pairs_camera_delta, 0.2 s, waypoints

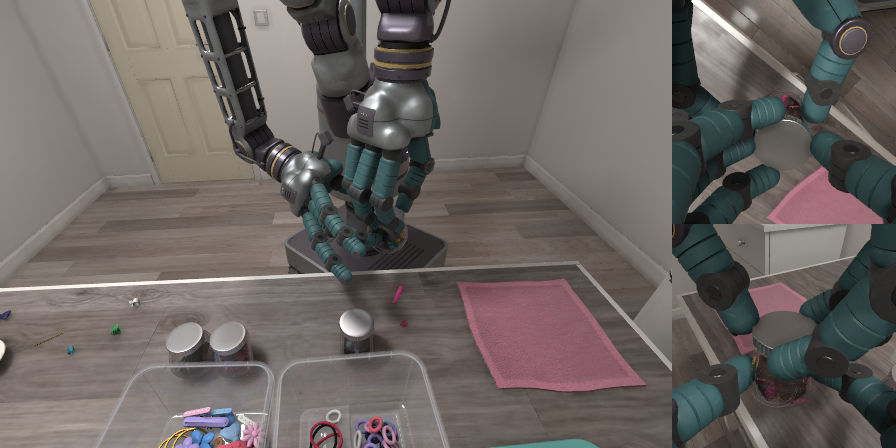R 87 7 661, 79 56 -25, -55 46 -70, 48, tips 0 -40 232, 37 124 232, 0 36 234, -37 125 232. L 102 -30 623, 2 81 58, 77 -38 51, 52, tips 0 40 231, 37 -11 233, 0 -40 234, -37 -17 234. Camera 539, -5 -81 -58

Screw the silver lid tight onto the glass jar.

R: position x=-1 y=+0 z=+0 rotation rx=-0.1 ry=-0.1 rz=+0.0 grip=-15 thumb thumb_x=+0 thumb_y=+26 thumb_z=-9 index index_x=+0 index_y=+0 index_z=+0 middle middle_x=+0 middle_y=-39 middle_z=-16 ring ring_x=+0 ring_y=+0 ring_z=+0 | L: position x=+1 y=+0 z=-1 rotation rx=+0.6 ry=+20.0 rz=+14.1 grip=-14 thumb thumb_x=+0 thumb_y=-24 thumb_z=-8 index index_x=+0 index_y=+7 index_z=-3 middle middle_x=+0 middle_y=+16 middle_z=-5 ring ring_x=+0 ring_y=+11 ring_z=-4
